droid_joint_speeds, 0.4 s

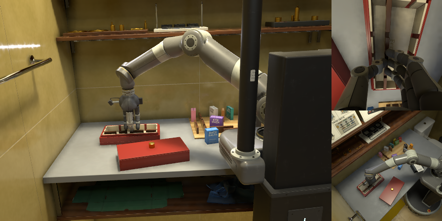R joints -42 52 10 66 -33 71 40, 556 505 73, 8 -1 -100, 99 -11 8, 0, tips 0 -10 176, 30 6 176, 0 10 178, -30 4 176. Torso joints 721. Camera -865 492 606, 95 -11 -31, -13 -99 -4

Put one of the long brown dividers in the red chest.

[0.00, -0.03, 0.00, 0.02, 0.00, 0.01, -0.01, 1.00, 0.000, 0.000, 0.000, 0.000, 0.000, 0.000, 0.000, 0.000, 0.000, 0.000, 0.000, 0.000, 0.000]
